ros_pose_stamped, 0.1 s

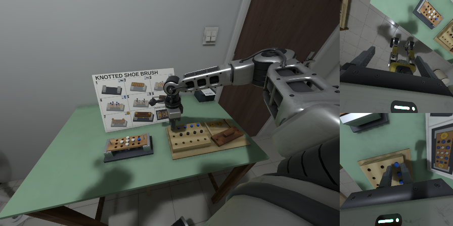R 447 -257 74, 0 0 -100, 94 -34 0, 25. L 304 156 407, 0 0 -100, 0 -100 0, 110. Base. Head -31 39. Camera 113 -44 471, 67 -40 -63, -52 -86 0
right_pose: {position: {x: 0.4466, y: -0.2571, z: 0.0743}, orientation: {x: -0.820, y: -0.573, z: -0.001, w: 0.000}}
right_gripper: {position: 0.0246}
left_pose: {position: {x: 0.3036, y: 0.1562, z: 0.4071}, orientation: {x: -1.000, y: -0.001, z: -0.001, w: 0.000}}
left_gripper: {position: 0.1100}
base: {forward: 0.0000, left: 0.0000, turn_left: 0.000}
head: {pan: -0.541, tilt: 0.681}

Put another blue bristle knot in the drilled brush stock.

right_pose: {position: {x: 0.4457, y: -0.2566, z: 0.0673}, orientation: {x: -0.820, y: -0.572, z: 0.000, w: -0.001}}
left_pose: {position: {x: 0.3037, y: 0.1563, z: 0.4069}, orientation: {x: -1.000, y: -0.001, z: -0.001, w: 0.001}}
base: {forward: -0.0002, left: 0.0000, turn_left: 0.000}
